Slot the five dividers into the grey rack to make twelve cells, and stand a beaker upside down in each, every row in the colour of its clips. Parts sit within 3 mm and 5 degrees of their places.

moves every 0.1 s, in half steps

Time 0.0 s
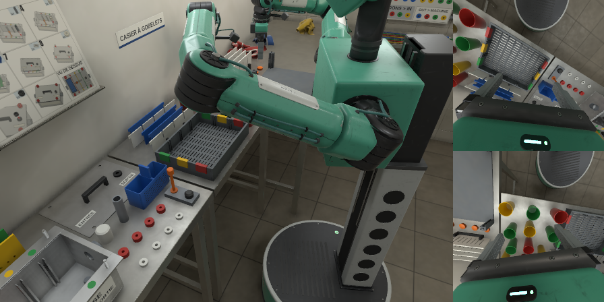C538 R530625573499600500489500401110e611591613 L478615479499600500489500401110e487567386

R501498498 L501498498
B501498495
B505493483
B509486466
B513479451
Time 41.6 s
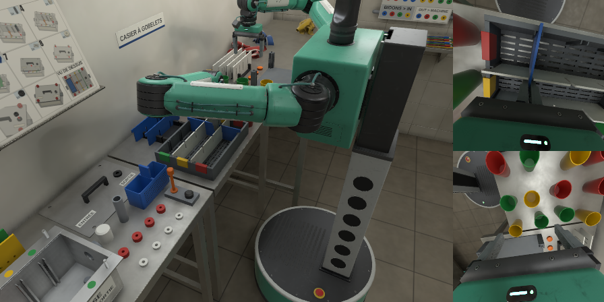C538 R517631588500600500410500543110e594590639 L482682516505600498456500410003e449599434

hold
L500498498
hold
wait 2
L501500498500500500519
hold
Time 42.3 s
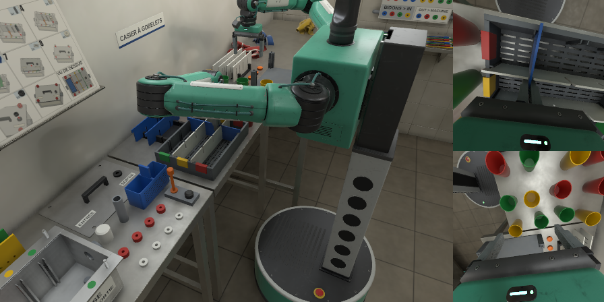C538 R517631588500600500410500543110e594590639 L481682516505600498456500410007e449599434

hold
hold
L502496500
L503486497
L501472498
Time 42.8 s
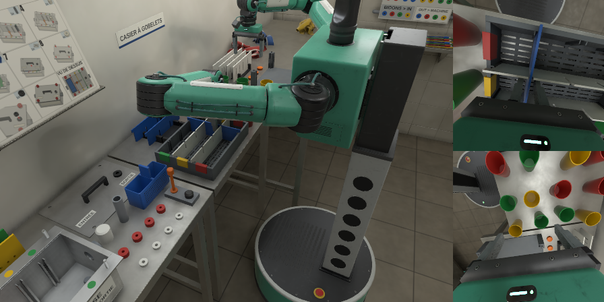C538 R517632588500600500410500543110e594590639 L482681516505600498456500410022e449599434

L500446498500498500500
L494428501500494500500
L481440507500482502500
L466466511500470502500
L456486515498464500500e501492504
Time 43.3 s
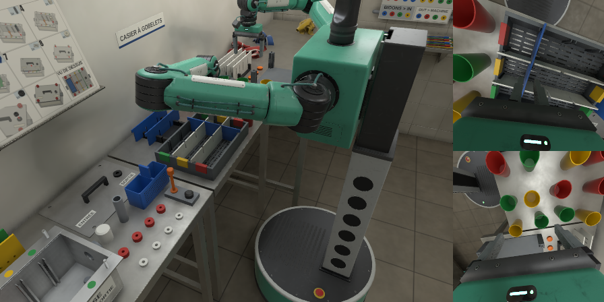C538 R517631588500600500410500543110e594590639 L476668518505600499471500404022e450593431

L455496516498462500500e501492506
L456500515499462502500
L456500515501462504500
L456498515500462502500
L456500515500462502500
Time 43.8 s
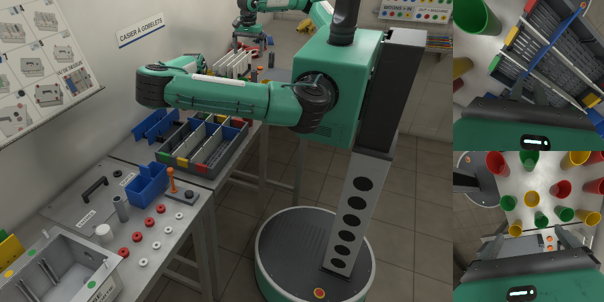C538 R517631588500600500410500543110e594590639 L464667523504600500506499400022e450592433

L455500516499462502500
L455500516499462502500
L456498515500462502500
L456498515500462502500
L456498513499462502500
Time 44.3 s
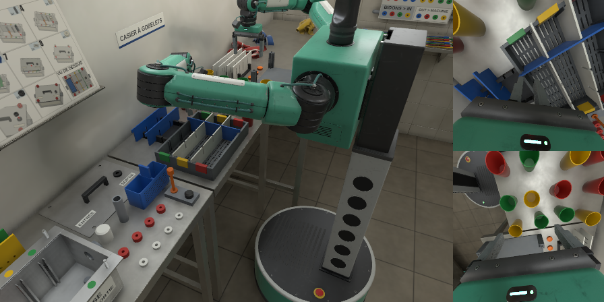C538 R517631588500600500410500543110e594590639 L452667528503600500541499409022e450592436

L456500513499464502500
L456500515500464502500e501498520
L456500515500462502500
L455498516499462502500
L456498515499462502500
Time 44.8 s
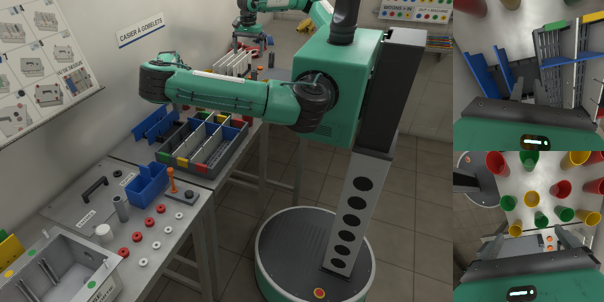C538 R517632588500600500410500543110e594590639 L440668531502600500568499426022e450592441

L456498515501462504500
L456500513501464504500
L460500512499466502500
L468498510499472502500
L479498507500480502500
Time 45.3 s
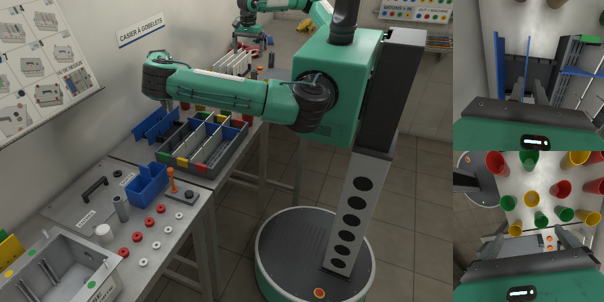C538 R517632588500600500410500543110e594590639 L429668536500600500587500451022e451593447

L488498503500488500500
L496498499
hold
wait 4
L501498496
hold
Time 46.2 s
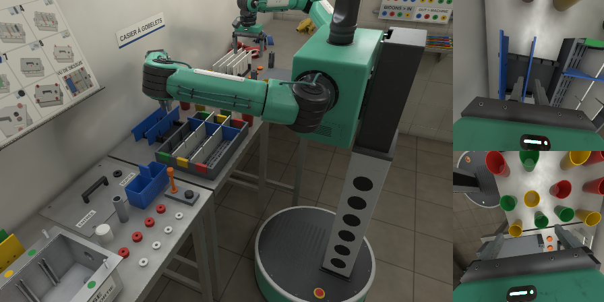C538 R517632588500600500410500543110e594590639 L428668536500600500590500456022e451594448

hold
hold
L498504492
L497512486502498501500
L496528483
L494538483500500502500
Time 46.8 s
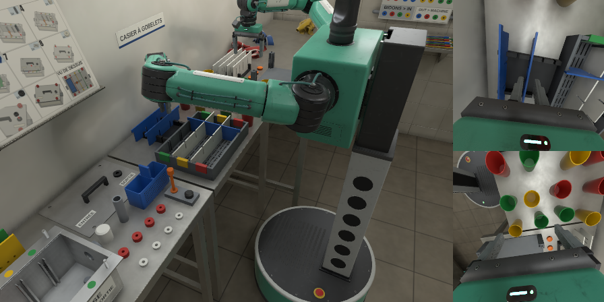C538 R517632588500600500410500543110e594590639 L427670535500600500590500457022e450595446

L495542487
L499538494
L501528498
L503520497
L501510498
